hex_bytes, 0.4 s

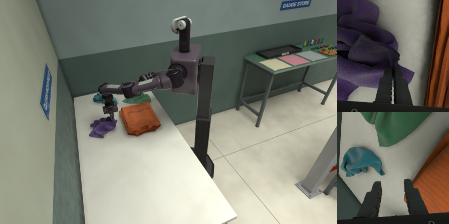R -320 935 1544, -54 77 35, 64 64 -43, 33. L -481 1041 1322, 0 100 0, 95 0 32, 3. Base. Camera 1921, -2 60 80, 100 3 0

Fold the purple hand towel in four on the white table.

8057FF802800800800B388097B87288168B2790F9A800800800
